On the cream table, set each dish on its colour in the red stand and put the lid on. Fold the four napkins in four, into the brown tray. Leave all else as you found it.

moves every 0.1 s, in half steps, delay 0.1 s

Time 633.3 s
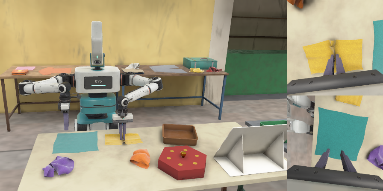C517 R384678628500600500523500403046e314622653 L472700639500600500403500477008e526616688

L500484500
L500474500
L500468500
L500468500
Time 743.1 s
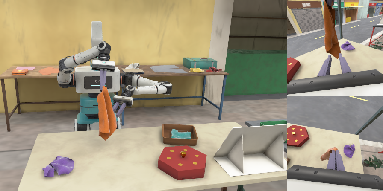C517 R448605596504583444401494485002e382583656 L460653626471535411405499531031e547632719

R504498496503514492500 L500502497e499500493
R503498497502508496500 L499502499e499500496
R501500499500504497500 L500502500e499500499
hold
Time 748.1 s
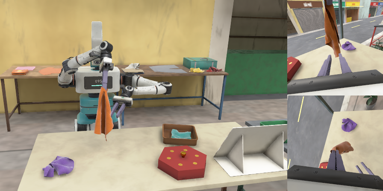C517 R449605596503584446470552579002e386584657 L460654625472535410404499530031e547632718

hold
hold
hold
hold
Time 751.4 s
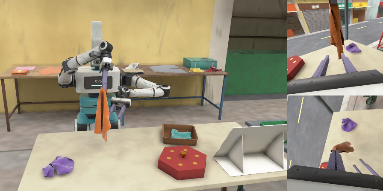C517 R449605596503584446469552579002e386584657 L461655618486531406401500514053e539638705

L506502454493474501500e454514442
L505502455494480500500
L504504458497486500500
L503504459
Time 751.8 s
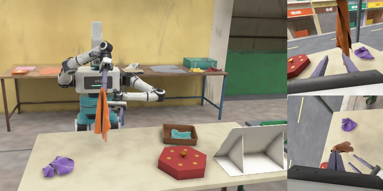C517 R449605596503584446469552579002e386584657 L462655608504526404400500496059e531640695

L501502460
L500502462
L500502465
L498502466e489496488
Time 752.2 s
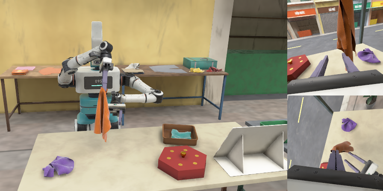C517 R449605596503584446469552579002e386584657 L462656599505526404400500495059e528641692

L494502473e488494487
L491502481
L483502491
L480500496
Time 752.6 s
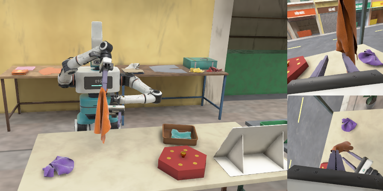C517 R449605596503584446469552579002e386584657 L461656594505526404400500495059e525640689

L479500498
L479500498
L479500498
L477500499
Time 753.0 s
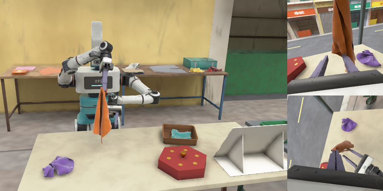C517 R449605596503584446469552579002e386584657 L456656593505526404400500495059e522641686

L477500499
L479498498
L480498496e482496487
L482500498e483496488
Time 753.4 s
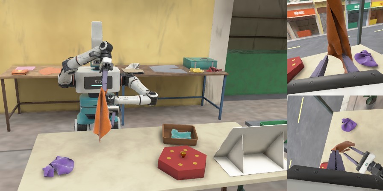C517 R449605596503584446469552579002e386584657 L451656593505526404400500495059e518642684

L486500499e488500492
L490502501e490504495
Le494500497
L500500500
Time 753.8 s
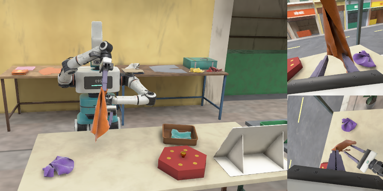C517 R449605596503584446469552579002e386584657 L448656593505526404400500495059e516642682

hold
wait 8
L500498500
L499494501
L500488503
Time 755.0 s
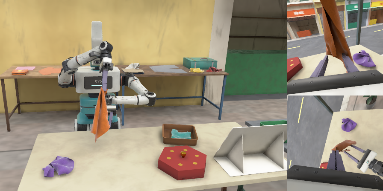C517 R449605596503584446469552579002e386584657 L448656593505526404400500495059e516641682

L498486504
L498484507
L498482507
L500480506499498499500
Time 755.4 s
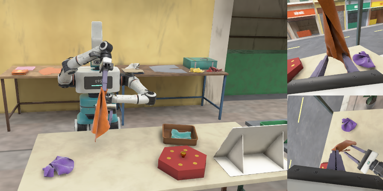C517 R449605596503584446469552579002e386584657 L448653594505526404400500495059e516640682

L498480504
L497482506
L497484506e500488497
L498488504e500488497
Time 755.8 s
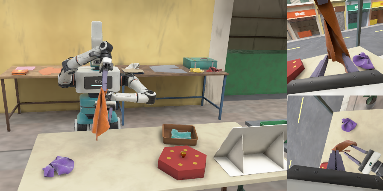C517 R449605596503584446469552579002e386584657 L448649595506525403400501494059e516638681

L499492501e501492499
hold
hold
hold
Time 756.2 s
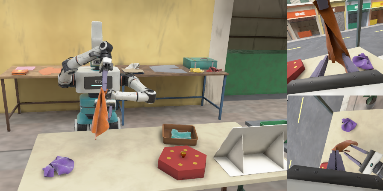C517 R449605596503584446469552579002e386584657 L448647595506525403400501494059e516637681

hold
hold
L500500500501500501460
L500500500501500501460
L500500500500500500460
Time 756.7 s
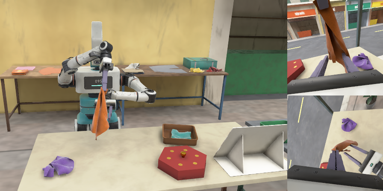C517 R449605596503584446469552579002e386584657 L448647595506526404400500494045e516637681

L500500500499500499460
L500500500500500500490
L499500501500500500491
L499500501500500500491
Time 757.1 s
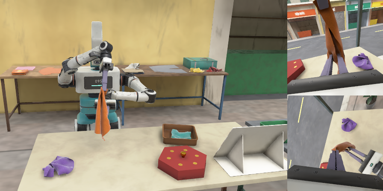C517 R449605596503584446469552579002e386584657 L448647595506526403400500494013e516637681

L500500500500500500494
L500500500500500500495
L500500500500500500495
L500500500500500500495
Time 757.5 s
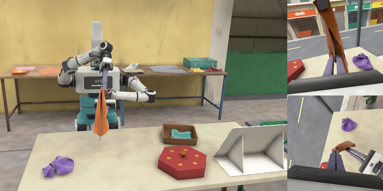C517 R449605596503584446469552579002e386584657 L448647595506526403400500494002e516637681

hold
hold
hold
hold
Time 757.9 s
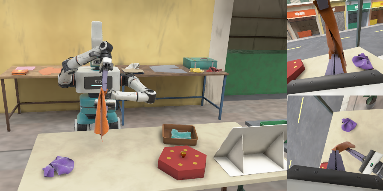C517 R449605596503584446469552579002e386584657 L448647595506526403400500494002e516637681

hold
hold
hold
hold
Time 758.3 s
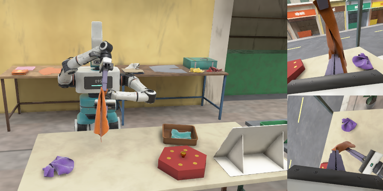C517 R449605596503584446469552579002e386584657 L448647595506526403400500494002e516637681

hold
hold
hold
hold
hold
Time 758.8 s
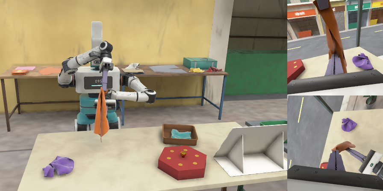C517 R449605596503584446469552579002e386584657 L448647595506526403400500494002e516637681

hold
hold
hold
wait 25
R500500500500496503500 L501500501501500499500
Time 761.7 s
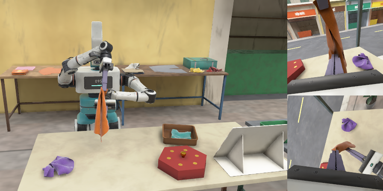C517 R449605596503584446469552579002e386584657 L448647595506526403400500494002e516637681

R497502500500490506500 L506498503503502497500
R496506501498484510500 L510496505503504494500
R493510501497476514500 L513496505505506490500
R493512501498472518500 L514496506508506488500
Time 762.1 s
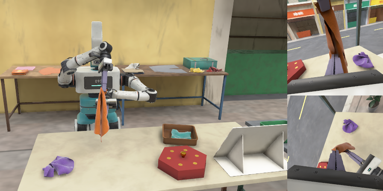C517 R449606596503583445456551574002e383585655 L449647596504528404400505497002e518635682

R493510501498470518500 L514494506509506489500
R493510501498468518500 L514494506509506489500
R493512501498468518500 L514496506508506488500
R493514501498470518500 L515496508508506488500
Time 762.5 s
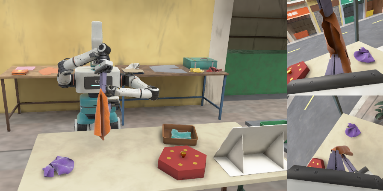C517 R447609596505583444433544560002e379586653 L452645598503533406401514502002e522631684

R493512501498470518500 L515496508509506489500
R493510501498468518500 L517494506509506489500
R493510501498468518500 L517494506508506488500
R493512501496470520500 L515494508508506488500
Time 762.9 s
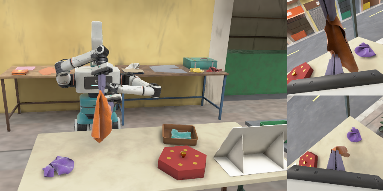C517 R445611597507582444415534541002e375587651 L456644599501539408403523508002e525627687

R491512503496470520500 L515494508508506488500e511474509
R493510501498470518500 L514496506508506488500
R493510501498470518500 L517496506509506489500
R493512501498468518500 L517496506509506489500
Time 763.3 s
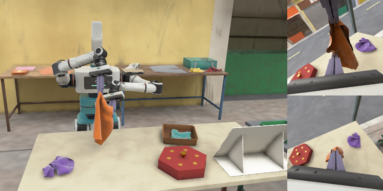C517 R444614597507582443404522519002e371588650 L459643601501544410406531514002e528623689

R491512503496468520500 L514494506508506488500
R490512501496470520500 L511494506508508485500
R491514503497470517500 L511494506508510485500
R491514503497468517500 L512494508508512485500
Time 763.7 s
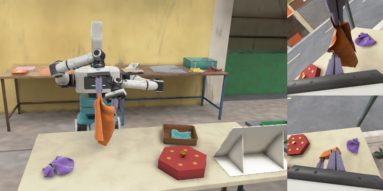C517 R442616597509582443400508495002e367589648 L462642602501550413411540522002e530619691

R490512501495468518500 L510494507509512483500
R489512502495468518500 L510494507509510483500
R490514504497468517500 L510494507509510483500
R490514501497470517500 L511494506509512483500
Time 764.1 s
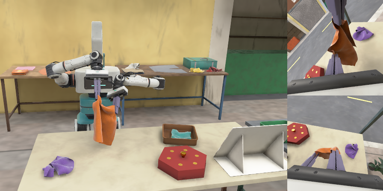C517 R439619598513581443405494471002e361591647 L464641604500555417419548532002e531615693

R490514501495470518500 L511494506508512485500
R491514503495468518500 L511494506508510485500
R490512504497468517500 L511494506509510483500
R489512502497470517500 L510494507509512483500
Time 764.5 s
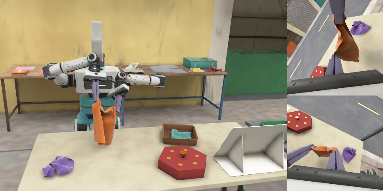C517 R437622598515581443416480449002e357592646 L467639605500561421428555542002e532612695

R491514503495470518500 L512494508508512485500e504480510
R491514503495468518500 L512494508508512485500
R491514503495468518500 L510494507509512483500
R490514501494468517500 L508494506509510486500
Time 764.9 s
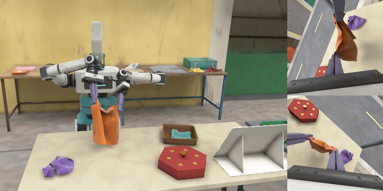C517 R435625599518581444434468432002e352594646 L469638607500566425440560552002e532608696

R491514503494470517500 L508494506509510486500
R491512503494470517500 L508494506508512488500
R494510503494468517500 L507494505508514488500
R494510503492468518500 L507494505509512489500
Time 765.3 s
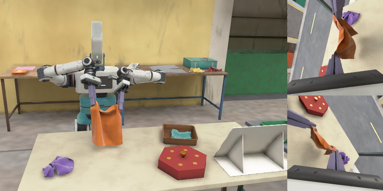C517 R434628599521580444456457421002e348596645 L471637608500570429451562561002e532606697

R493512504492470518500 L505494506509512489500
R494512503492470518500 L507494507509512489500
R493512501494470517500 L507494505509512489500
R493512501494470517500 L507494505508512488500
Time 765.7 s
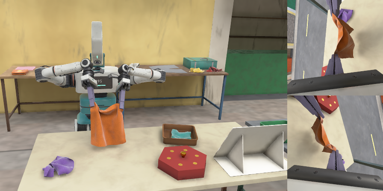C517 R432631600523580445482447417002e345597645 L472635609500575434463561570002e531604697

R494512503492468518500 L505494506508512488500
R493510504494470517500 L507494505509512489500
R494510503494474514500 L507496505507512490500
R496508501494480511500 L506496503505508493500
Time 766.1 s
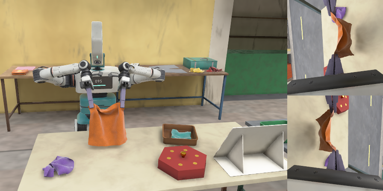C517 R431633601525580446507442419002e342598646 L474634611500579439475560576002e530602696

R499504501497488508500 L504496502503504494500
R499500501498494504500 L501498501
R500500500
R500500500
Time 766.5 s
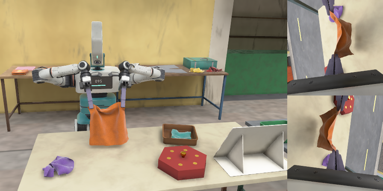C517 R430634601526580446515441420002e341598646 L474634611501580440478559578002e530601696

hold
hold
hold
hold
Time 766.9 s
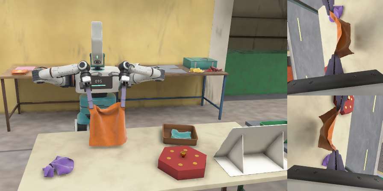C517 R430634601525580446514441420002e341599646 L474634611501580440478559577002e530601696

hold
hold
hold
hold
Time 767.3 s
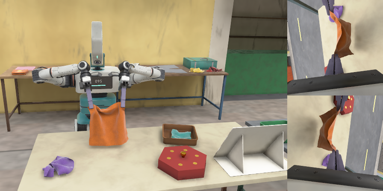C517 R430634601525580446514441420002e341599646 L474634611501580440478559577002e530601696

hold
R497502500 L504504502
R493506498501500501500 L511506503501500499500
R487514498501502504500 L520512506504500496500
R482518501503502506500 L525516509506500495500
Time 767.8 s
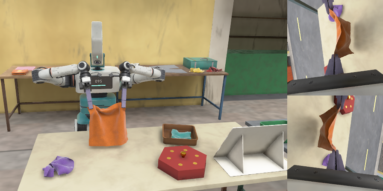C517 R429635600524581446515442420002e340599646 L477635612502580441478558578002e531602697

R483522505503502509500 L524522514506498495500
R484526509503502509500 L515526516506498495500
R490528515504502507500 L505528520507498496500e504500504
R492530521504502507500 L498530524507498496500e503498503
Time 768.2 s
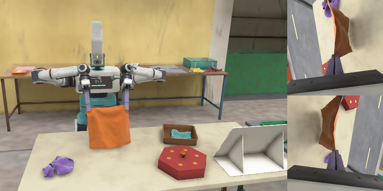C517 R426640602519583447517445418002e340600645 L480641615506583445479555581002e533603698

R493528528504502507500 L496526528507498496500
R493524531505500506500 L495526532507498496500
R493522534508500506500 L490522534510500496500
R492520535508500506500 L490520534511500498500
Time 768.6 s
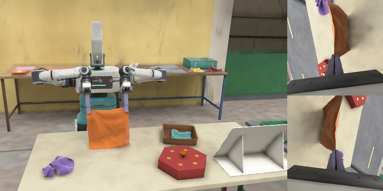C517 R424646609514586451519449416002e340601645 L479646622509586450480551584002e533603698

R492520535508502506500 L492520535510500499500
R492522535511502506500 L494522535511498500500
R493524534511500506500 L493524534511500500500
R493526531511500503500 L490526531513500502500
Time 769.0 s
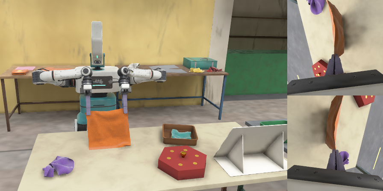C517 R422651617510590457520456413002e341601645 L477651629509590457480544587002e533604698

R495528532513500502500 L493526531513500502500
R493528531513500502500 L493526531511500503500
R492526532511500503500 L493528531511500503500
R492526532511500503500 L492528532511500503500
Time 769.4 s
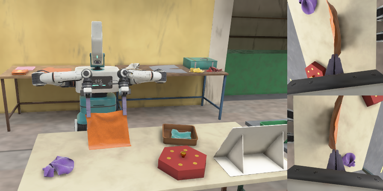C517 R421657624508593465521464409002e341604644 L475657636508593465479536591002e534606699

R493528531511500503500 L493528531513500502500e503502503
R495530530513500502500e497506500 L493528531513500502500
R493530531514498503500 L492528529513500502500
R493528528514498503500 L493530528511500503500
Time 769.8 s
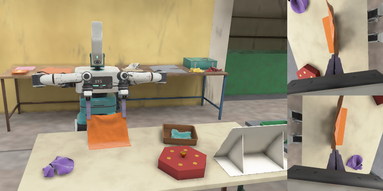C517 R419663630507596473522473406002e340605644 L474663643506596473479528594002e534607699

R493530528513500502500 L493530528513500505500
R493530528513500502500 L493530528514500503500
R493528528511500503500 L495528527513500502500
R495526524511500503500 L495526524511500503500
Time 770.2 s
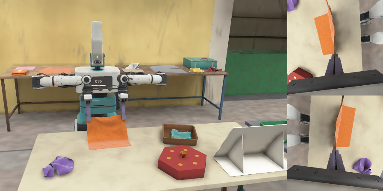C517 R418670637505598482522482404002e340609643 L472670649504598482478518596002e535610698

R498520518508500503500 L496520520508500503500
R497512511507500502500 L498512513506500500500
R497506506 L498506504
L499502501
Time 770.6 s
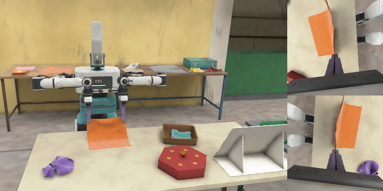C517 R417673639503599487522487403002e340610643 L472673652503599487478514597002e535612698

hold
hold
hold
R502500496 L502500496501500501500
R503500492501500501500 L503502492
